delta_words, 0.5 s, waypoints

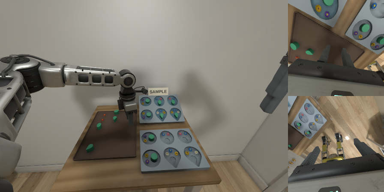R 258 97 120, 0 100 0, 90 0 -44, 110. L -68 354 398, 0 100 0, 34 0 -94, 37. Base. Camera 431, 0 49 87, 100 0 0

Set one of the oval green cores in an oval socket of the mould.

R right 0 L left 95 down 15 away 129 ccw 13 B500500500
